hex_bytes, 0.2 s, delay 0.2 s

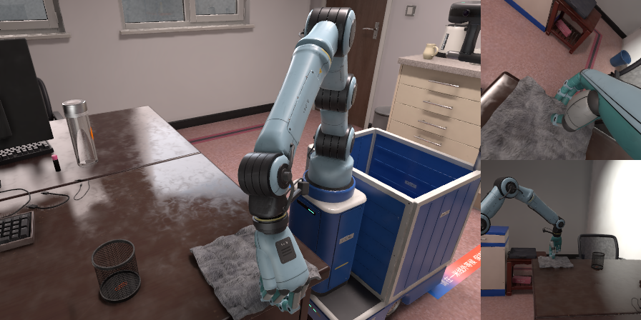R 75 542 486, -19 93 32, 48 37 -79, 28, tips 18 33 148, 29 79 149, 8 80 149, -12 48 78, -26 47 71. Camera 558, 0 45 89, 100 0 0

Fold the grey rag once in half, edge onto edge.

8018217FC800800800E378018298008007D48018007D4801800800800800800800
